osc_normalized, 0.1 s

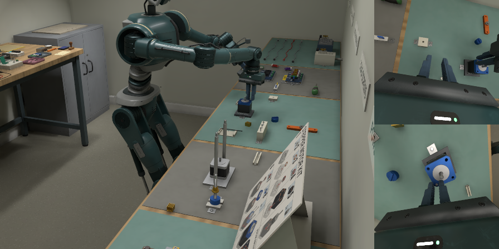R 511 20 80, 0 0 -100, -98 22 0, 13. L 473 198 148, 67 -6 -74, -10 -100 0, 26. Base. Camera 820 -1769 714, -30 87 -40, 94 33 0

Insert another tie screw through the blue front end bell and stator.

[0.000, 0.001, 0.013, 0.000, 0.001, 0.076, 0.64, 0.000, 0.000, 0.000, 0.000, 0.000, 0.000, 0.52, 0.000, 0.000, 0.000]
